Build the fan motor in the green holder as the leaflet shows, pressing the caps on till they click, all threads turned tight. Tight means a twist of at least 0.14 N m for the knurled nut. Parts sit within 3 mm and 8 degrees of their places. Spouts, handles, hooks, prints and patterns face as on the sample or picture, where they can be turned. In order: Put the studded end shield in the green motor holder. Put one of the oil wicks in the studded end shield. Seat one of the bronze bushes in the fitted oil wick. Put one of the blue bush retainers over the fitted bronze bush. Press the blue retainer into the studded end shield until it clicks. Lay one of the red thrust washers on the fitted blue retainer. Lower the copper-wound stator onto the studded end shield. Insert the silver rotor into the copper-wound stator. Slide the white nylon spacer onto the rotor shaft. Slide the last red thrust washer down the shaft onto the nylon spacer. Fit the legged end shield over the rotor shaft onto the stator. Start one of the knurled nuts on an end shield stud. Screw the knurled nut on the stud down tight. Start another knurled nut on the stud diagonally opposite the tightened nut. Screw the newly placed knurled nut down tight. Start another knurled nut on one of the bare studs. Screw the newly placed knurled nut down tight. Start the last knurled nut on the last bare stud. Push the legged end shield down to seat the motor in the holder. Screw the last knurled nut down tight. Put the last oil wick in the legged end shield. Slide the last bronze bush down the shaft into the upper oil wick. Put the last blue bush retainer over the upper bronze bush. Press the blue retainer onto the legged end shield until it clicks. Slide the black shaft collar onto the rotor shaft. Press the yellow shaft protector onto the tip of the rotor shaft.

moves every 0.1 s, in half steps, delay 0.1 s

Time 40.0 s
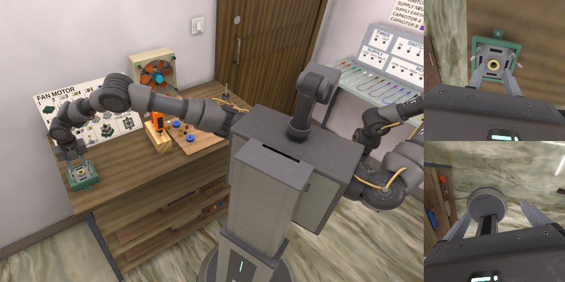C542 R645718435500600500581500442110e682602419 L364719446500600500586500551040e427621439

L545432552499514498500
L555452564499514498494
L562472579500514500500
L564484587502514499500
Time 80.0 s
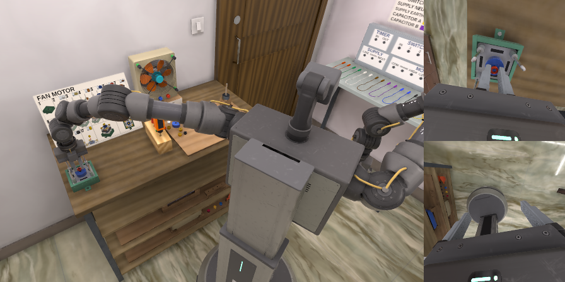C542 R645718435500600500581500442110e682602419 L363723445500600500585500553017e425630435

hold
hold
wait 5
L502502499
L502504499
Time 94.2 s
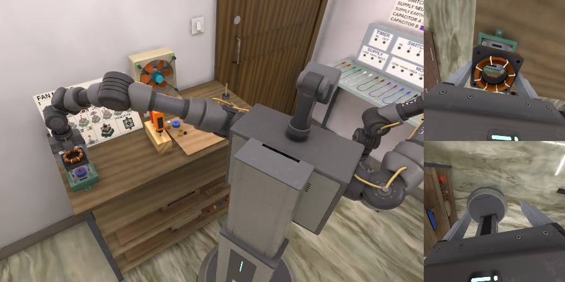C542 R645718435500600500581500442110e682602419 L364709445500600500583500556088e428619435

L502522499
L502532499
L502540499
L500542500
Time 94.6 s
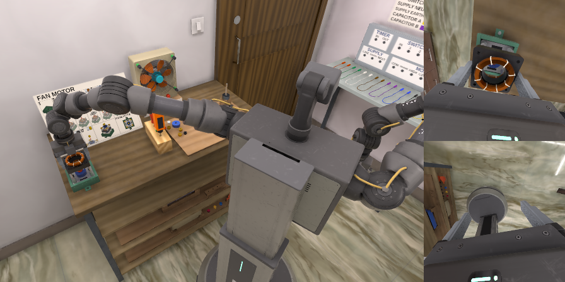C542 R645718435500600500581500442110e682602419 L364715445500600500583500556088e427623435

L500532500
L502520499
L502508499
L504502498
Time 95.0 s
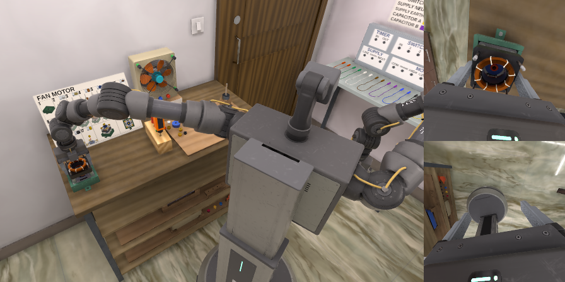C542 R645718435500600500581500442110e682602419 L363723445500600500583500556088e425628435

L502500499
hold
hold
L500496500
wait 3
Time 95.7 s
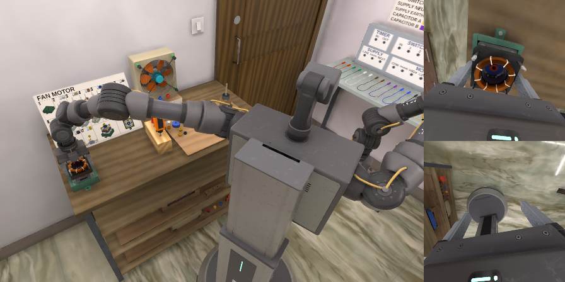C542 R645718435500600500581500442110e682602419 L364723445500600500583500556088e425628434

L500500500500500500512
hold
hold
hold
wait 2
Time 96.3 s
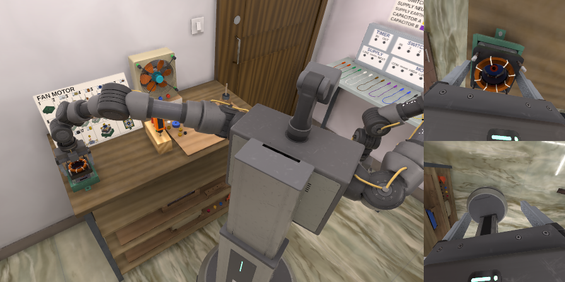C542 R645718435500600500581500442110e682602419 L364723445500600500583500556100e425628435

L502496499
L502488499
L502472499
L500448500
L502434504
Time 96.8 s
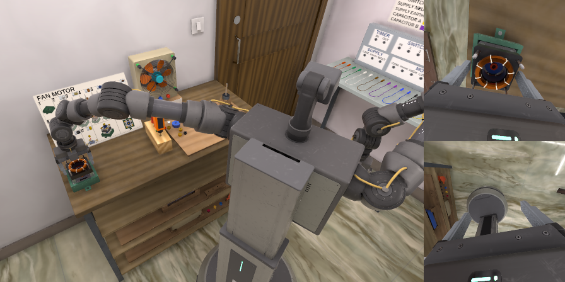C542 R645718435500600500581500442110e682602419 L364721445500600500583500556100e425626435

L510438511
L519448526500500500500
L534456548
L548460568500500500460
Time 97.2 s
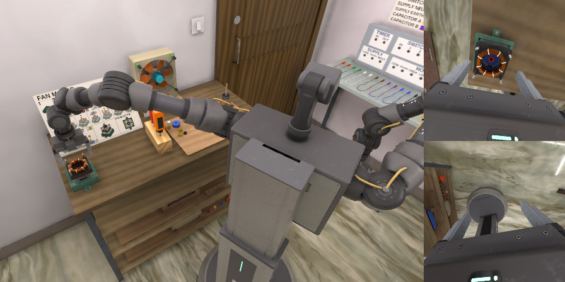C542 R645718435500600500581500442110e682602419 L366708448500600500583500556100e429617436

L558460583500500500460
L562462588500500500460
L563464589
L563466589501502497460
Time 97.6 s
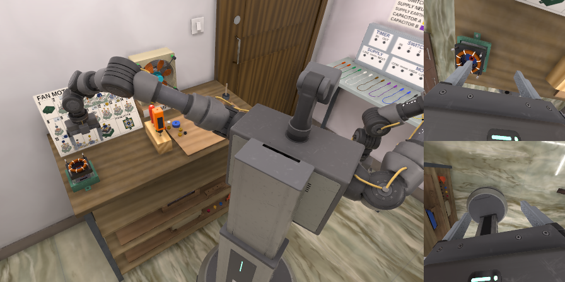C542 R645718435500600500581500442110e682602419 L377700463499600500583501556086e434607438

L565468589501502497460e515474522
L566470590502500499469
L566470590
L568470589
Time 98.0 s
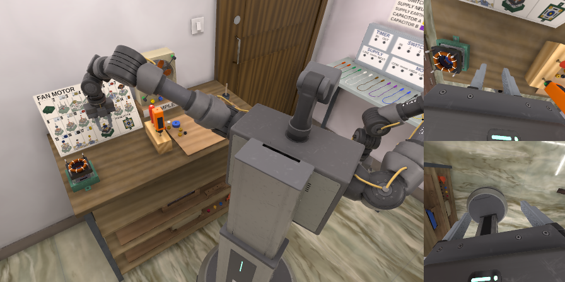C542 R645718435500600500581500442110e682602419 L390693482500600500583501556028e437600443

L571472588499502498500
L573474587
L575476586
L577478581502500499500
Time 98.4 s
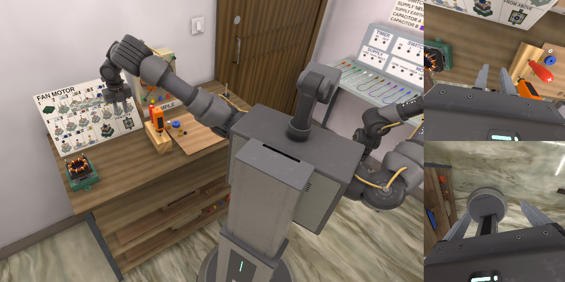C542 R645718435500600500581500442110e682602419 L407686503500600499583501555026e442595454

L582482578
L588486571
L592492567
L598498564
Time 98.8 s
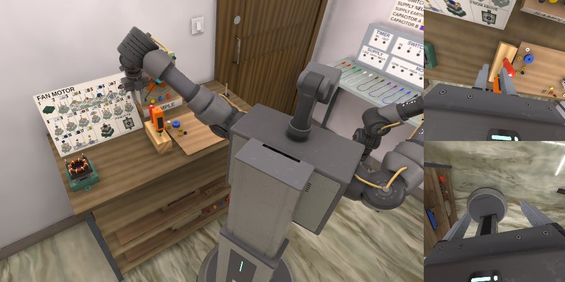C542 R645718435500600500581500442110e682602419 L422683517499600500583501555026e444593460

L599504559
L600508556
L600510556501502497500
L599512557
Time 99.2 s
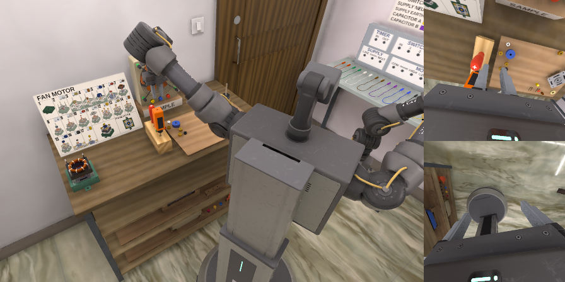C542 R645718435500600500581500442110e682602419 L442684529499600500583501555026e447593469

L599512557
L599512559
L598512561
L596512560500502500500
